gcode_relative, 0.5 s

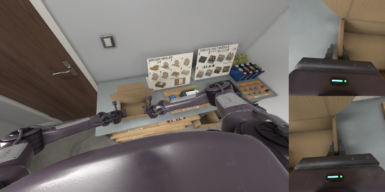R 464 -119 27, 58 -1 -81, -3 -100 0, 9. L 469 112 23, 54 -3 -84, -3 -100 1, 22. Base. Head -12 58. Camera 117 -14 779, 52 -11 -85, -21 -98 0

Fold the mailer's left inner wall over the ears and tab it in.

T1 G91 G1 X10.1 Y0.9 Z2.4 A0.0 B0.0 C0.0 S6.8
T2 G91 G1 X7.4 Y-8.7 Z23.3 A-0.3 B0.3 C0.0 S37.2
M100 (base) 0.0 -0.1 -0.1
